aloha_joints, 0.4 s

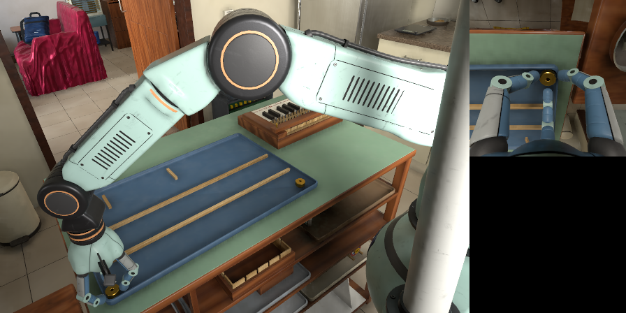R joints -56 59 67 -6 50 0, 340 532 848, 0 0 -100, 50 87 0, 32, tips 0 -24 146, 23 14 146, -20 11 145. Torso joints 305. Base. Camera -159 542 1415, 70 -46 -55, -57 -82 -5
[-0.979, 1.036, 1.175, -0.110, 0.878, -0.006, 0.23, 0.000, -0.024, 0.146, 0.023, 0.014, 0.146, -0.020, 0.011, 0.145, 0.305, 0.000, 0.000, 0.000]

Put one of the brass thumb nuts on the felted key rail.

[-0.969, 1.048, 1.149, -0.108, 0.892, -0.018, 0.08, 0.000, -0.018, 0.144, 0.014, 0.007, 0.143, -0.012, 0.007, 0.143, 0.305, 0.000, 0.000, 0.000]
